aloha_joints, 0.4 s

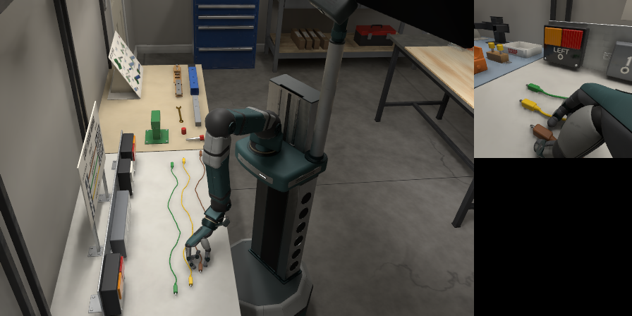R joints -16 57 131 -59 51, 495 164 13, 23 56 -80, 93 -38 1, 14, tips 18 26 124, 16 67 124, 6 44 74. Torso joints 688. Base. Camera 1075 1022 1256, -52 -61 -59, -78 63 4
[-0.285, 0.996, 2.292, -1.032, 0.892, 0.15, 0.018, 0.026, 0.124, 0.016, 0.067, 0.124, 0.006, 0.044, 0.074, 0.688, 0.000, 0.000, 0.000]

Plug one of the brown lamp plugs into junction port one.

[-0.289, 1.000, 2.288, -1.022, 0.894, 0.00, 0.016, 0.041, 0.120, 0.017, 0.053, 0.122, 0.006, 0.044, 0.069, 0.687, 0.000, 0.000, 0.001]
